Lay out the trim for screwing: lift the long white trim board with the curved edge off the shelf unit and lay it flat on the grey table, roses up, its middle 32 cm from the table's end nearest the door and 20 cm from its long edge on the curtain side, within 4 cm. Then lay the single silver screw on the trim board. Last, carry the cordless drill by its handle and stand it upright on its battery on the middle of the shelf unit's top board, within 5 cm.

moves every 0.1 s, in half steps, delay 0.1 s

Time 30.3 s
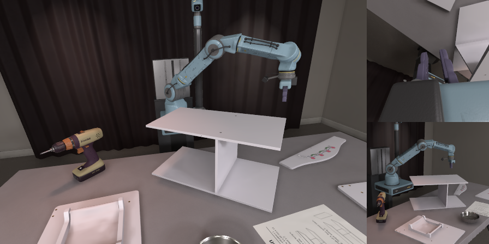C519 R615555474502600499452500412022e543492512

hold
hold
hold
B500498500
B500490500
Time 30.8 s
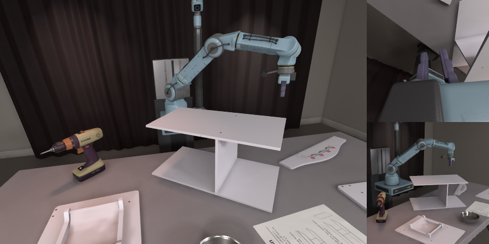C519 R614551475500600501452501412022e542491513

B500476500
B501462500
B501453500
R498500500 B501452500
B501459501
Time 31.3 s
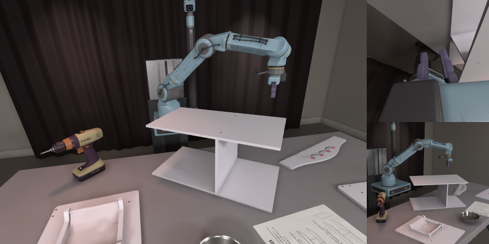C519 R599552472500600501452501412022e528491511

B500472501
B500488500
hold
hold
hold
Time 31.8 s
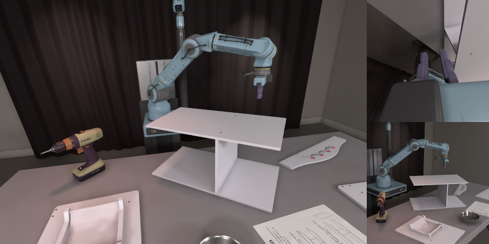C519 R586552471500600501452501412022e515491509

hold
hold
hold
R480494501504508503540
R455490501507518505540
R425494503511528506540
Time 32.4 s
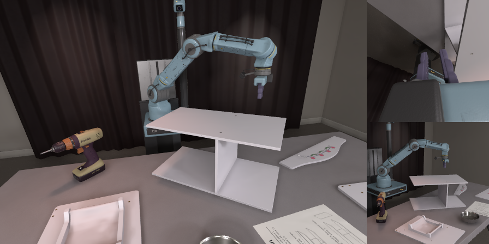C519 R586551471500600501452501412022e514490509

R402504507515536508540
R385506511519540511530
R383506512521542511500
R385506511521544509500
R383506510521544511500
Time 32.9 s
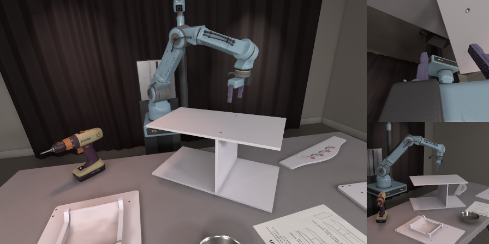C519 R559551473495598517425507435072e498478510

R385506513521544511500
R389506511521544511500
R389504511521544511500
R387506511523544512500
R387506511521544509500
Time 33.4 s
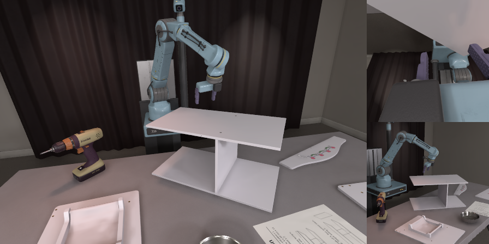C519 R529553477497593537404508473072e482470514

R389506509521542509500
R385504509521542509500
R382506506521544507500
R378506505522544503500
R376506505520544501500
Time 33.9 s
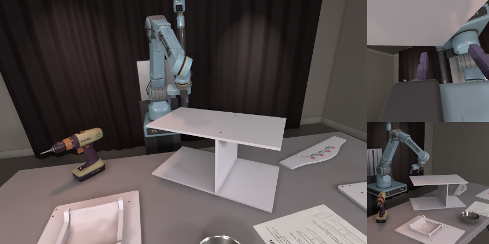C519 R498554479509584553401501515072e468466516

R378506502519544497500
R378504502519544493500
R381506498520544491500
R385506496518544489500
R390504493516544486500
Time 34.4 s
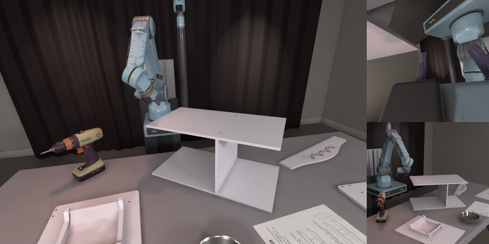C519 R464556480537572559416499555072e453467514

R394504492515542484500
R394504492515542484500
R392504491515544484500
R396504492513544482500
R396504492513544482500
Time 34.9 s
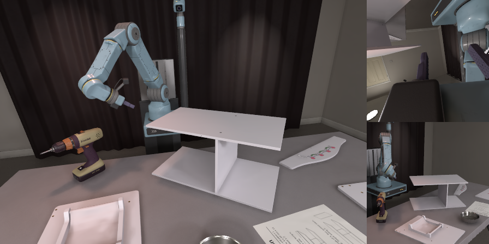C519 R435556478569557546445499584072e433474507

R394504490515542484500
R392504489515544484500
R391508487513544482500
R393514486513544482500
R399526482511544481500
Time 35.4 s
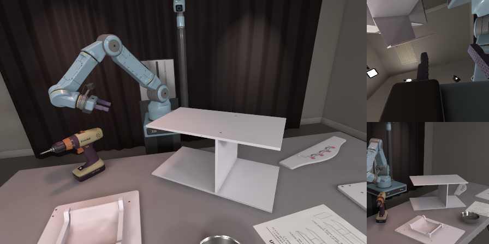C519 R405558475590539518483493598072e409486507

R408538478507544481500
R417554473503546480500e426574507
R428568471501546480500e433580504
R440580469499544480500
R449590464497544479500e453588489
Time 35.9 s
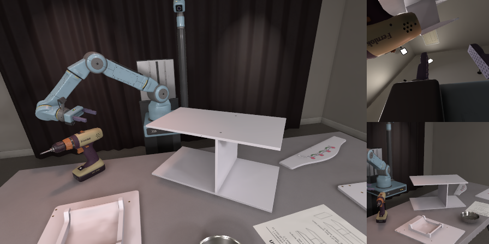C519 R381570469596521481523486596072e387506509

R455596463495546481500e457590491
R459598463495546481500e468594485
R476594460495538483500
R495586457496528487500
R512564463499516494500
